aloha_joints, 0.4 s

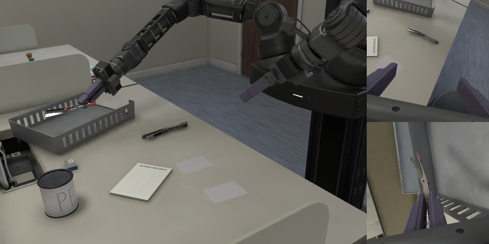R joints 56 59 50 86 29 0 163, 762 -312 112, 85 28 -45, -39 -23 -89, 7. L joints 11 7 -9 121 37 59 63, 439 161 217, 16 -75 -65, -96 -26 7, 110. Torso joints 516. Camera 1040 805 517, -46 -79 -41, -85 52 -5
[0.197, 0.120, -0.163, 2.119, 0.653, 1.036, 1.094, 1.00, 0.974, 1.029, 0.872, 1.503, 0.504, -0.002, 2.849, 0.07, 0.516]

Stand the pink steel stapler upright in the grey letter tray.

[0.196, 0.120, -0.163, 2.118, 0.653, 1.036, 1.094, 1.00, 0.935, 1.135, 0.831, 1.312, 0.600, 0.108, 2.766, 0.00, 0.516]
